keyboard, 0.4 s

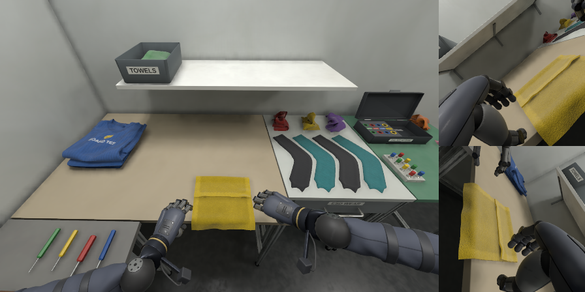R 162 567 277, -3 90 44, -85 -25 45, 48, tips 15 15 124, 21 78 125, 4 79 125, -13 79 122, -28 81 109. L -116 588 263, 15 84 52, -25 54 -80, 48, tips 15 -15 124, 21 -78 126, 4 -78 125, -13 -79 122, -27 -81 109. Base. Head 0 43. Camera 664, 0 68 73, 100 0 0

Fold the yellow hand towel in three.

R> a7 f7 s8 i3 e15 j6 L> d5 f11 s11 i7 q2 l2
